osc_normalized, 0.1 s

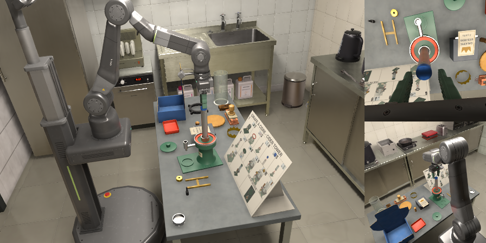R 536 -153 320, 0 0 -100, 1 100 0, 44. Base. Camera 345 -1319 952, 7 85 -52, 99 -13 -8

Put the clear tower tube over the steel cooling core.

[0.037, 0.090, 0.017, 0.000, 0.000, 0.000, 0.21, 0.000, 0.000, 0.000]
